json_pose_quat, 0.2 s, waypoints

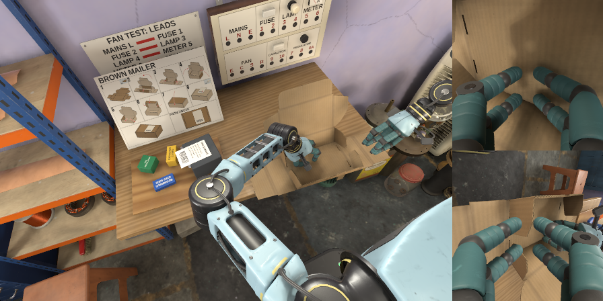R 364 -220 877, 5 71 -71, -2 71 71, 12, tips 18 -14 131, 19 14 131, -19 14 131, -19 -14 131. L 457 -59 804, -4 -52 -86, 12 85 -52, 11, tips 19 14 131, 19 -14 131, -19 -14 131, -19 15 131. Base. Camera 110 311 1559, 56 -13 -82, -40 -91 -12
{"right": {"position": [0.364, -0.220, 0.877], "rotation": [0.027, 0.002, 0.924, 0.382], "gripper": 0.012, "thumb": [0.018, -0.014, 0.131], "index": [0.019, 0.014, 0.131], "middle": [-0.019, 0.014, 0.131], "ring": [-0.019, -0.014, 0.131]}, "left": {"position": [0.457, -0.059, 0.804], "rotation": [0.003, -0.062, -0.961, 0.268], "gripper": 0.011, "thumb": [0.019, 0.014, 0.131], "index": [0.019, -0.014, 0.131], "middle": [-0.019, -0.014, 0.131], "ring": [-0.019, 0.015, 0.131]}, "base": [0.000, 0.000, 0.000]}

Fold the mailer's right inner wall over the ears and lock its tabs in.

{"right": {"position": [0.347, -0.240, 0.865], "rotation": [0.029, 0.056, 0.903, 0.425], "gripper": 0.030, "thumb": [0.018, -0.023, 0.131], "index": [0.019, 0.023, 0.131], "middle": [-0.019, 0.023, 0.131], "ring": [-0.019, -0.023, 0.131]}, "left": {"position": [0.457, -0.057, 0.796], "rotation": [0.001, -0.063, -0.962, 0.267], "gripper": 0.028, "thumb": [0.019, 0.030, 0.135], "ring": [-0.019, 0.021, 0.133]}}
